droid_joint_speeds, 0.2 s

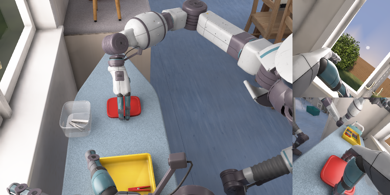R joints 128 69 -90 106 123 -69 -58, 657 -290 897, 1 2 -100, 1 100 2, 115, tips 22 -10 153, 30 125 154, 6 125 154. L joints 86 31 -6 123 36 -77 87, 786 201 1244, 60 -76 -25, -80 -56 -22, 119, tips 21 14 152, 30 -130 154, 6 -130 154. Torso joints 285. Camera 656 443 1671, -9 -70 -71, -99 12 1

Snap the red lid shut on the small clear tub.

[0.00, 0.00, 0.00, 0.00, 0.00, 0.00, 0.00, 0.18, 0.000, 0.044, 0.008, 0.000, -0.028, 0.008, 0.000, -0.001, 0.002, 0.00, 0.00, 0.00, 0.00, 0.00, 0.00, 0.00, 0.00, 0.000, 0.000, 0.000, 0.000, 0.000, 0.000, 0.000, 0.000, 0.000, 0.000]
